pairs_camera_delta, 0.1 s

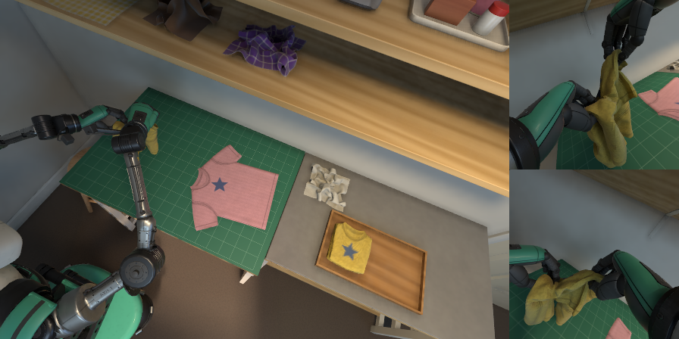R -383 -169 847, -30 3 96, 18 -98 8, 0, tips 18 46 121, 21 62 125, 4 60 124, -13 56 121, -27 58 109. L -481 -157 917, 46 26 85, -55 83 4, 4, tips 16 -42 122, 21 -61 125, 4 -60 125, -13 -60 122, -27 -62 109. Base. Camera 1007, 12 -48 -87

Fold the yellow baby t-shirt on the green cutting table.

R: position x=+1 y=+0 z=-4 rotation rx=+0.6 ry=+0.2 rz=+0.0 grip=-1 thumb thumb_x=+0 thumb_y=+13 thumb_z=-5 index index_x=+0 index_y=-14 index_z=-5 middle middle_x=+0 middle_y=-5 middle_z=-2 ring ring_x=+0 ring_y=+1 ring_z=+0 little little_x=+0 little_y=+0 little_z=+0 | L: position x=+0 y=+0 z=+1 rotation rx=+0.0 ry=-0.1 rz=+0.0 grip=+20 thumb thumb_x=-1 thumb_y=+19 thumb_z=+3 index index_x=+0 index_y=-7 index_z=+1 middle middle_x=+0 middle_y=-7 middle_z=+1 ring ring_x=+0 ring_y=-8 ring_z=+0 little little_x=+0 little_y=-8 little_z=+0 | base forward=+0 left=+0 turn_left=+0.0
